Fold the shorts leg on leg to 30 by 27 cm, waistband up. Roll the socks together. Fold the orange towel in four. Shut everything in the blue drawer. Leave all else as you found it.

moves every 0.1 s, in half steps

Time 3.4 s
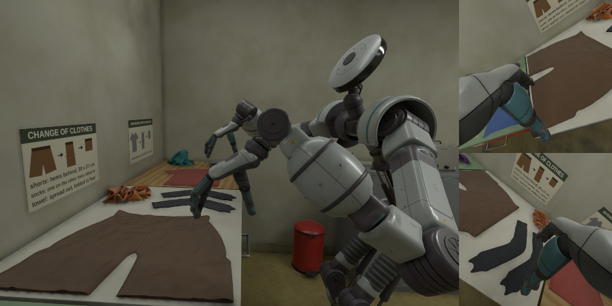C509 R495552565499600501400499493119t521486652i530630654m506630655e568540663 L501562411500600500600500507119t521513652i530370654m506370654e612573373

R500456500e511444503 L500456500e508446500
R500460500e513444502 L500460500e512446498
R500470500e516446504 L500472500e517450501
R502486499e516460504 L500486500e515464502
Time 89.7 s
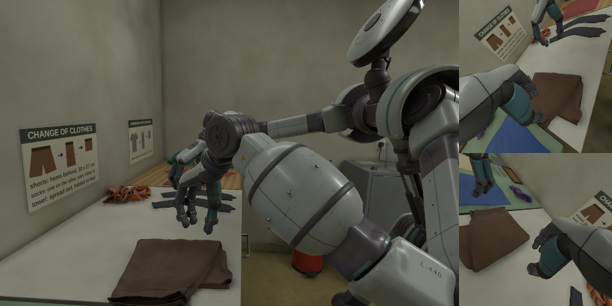C509 R469566468500600499412499452040t522528653i530588654m506588654e543526583 L487566397500600500576500435041t522473653i530412654m506412654e583564318

R488500572502520499500 L553500538500482500500
R488498566502518499500 L550500535500484500500
R490498557500514500500 L543500531502486499500
R494500535500508500500 L527500519502490499500
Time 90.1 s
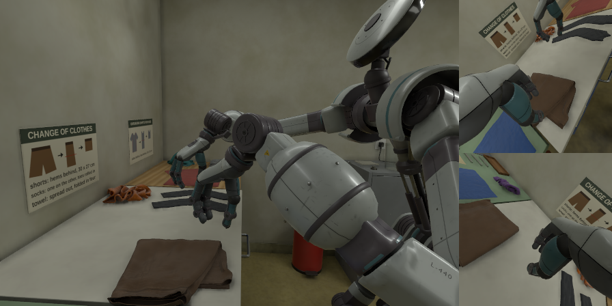C509 R467565481500600499407500463040t522528653i530588654m506588654e548526590 L497565404499600500583501444041t522473653i530412654m506412654e587567318

L511500507499496498500
hold
hold
R500500500
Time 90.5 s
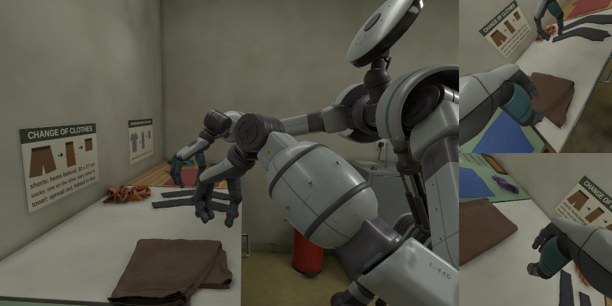C509 R467566481500600500407500463040t522528653i530588654m506588654e549526591 L497566404500600500583500445041t522473653i530412654m506412654e586567318

B501499500
B502495500
B505489500
B508483500
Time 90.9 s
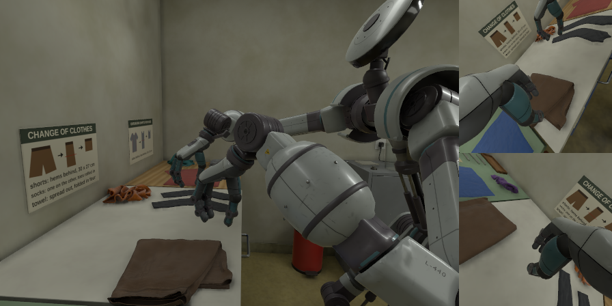C509 R466565484500600500407500463040t522528653i530588654m506588654e548526592 L496565406500600500583500445041t522473653i530412654m506412654e586567320

B511478500
B513473500
R499502502 B515469500
B517466500
